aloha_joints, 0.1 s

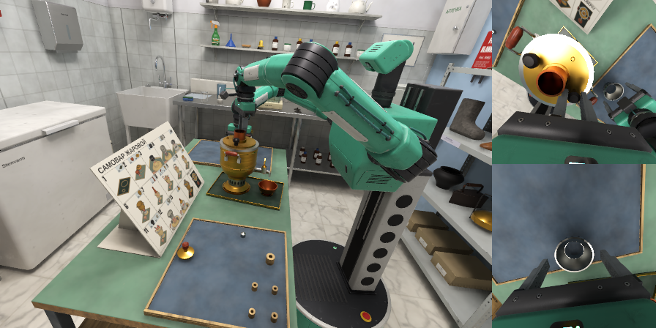R joints 106 47 -111 107 -82 78 -21, 563 -237 89, 0 0 -100, -98 21 0, 102. L joints 123 9 -109 88 123 -80 90, 550 -48 246, 0 1 -100, 33 -94 -1, 24. Torso joints 537. Base. Camera 557 852 541, -3 -90 -44, -100 0 8
[2.149, 0.154, -1.896, 1.536, 2.148, -1.403, 1.578, 0.22, 1.858, 0.824, -1.935, 1.872, -1.428, 1.369, -0.361, 0.93, 0.537, 0.000, 0.000, 0.000]

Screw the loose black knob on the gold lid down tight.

[2.096, 0.169, -1.825, 1.537, 2.086, -1.452, 1.148, 0.18, 1.858, 0.825, -1.935, 1.873, -1.427, 1.369, -0.361, 0.93, 0.536, 0.000, 0.000, 0.000]
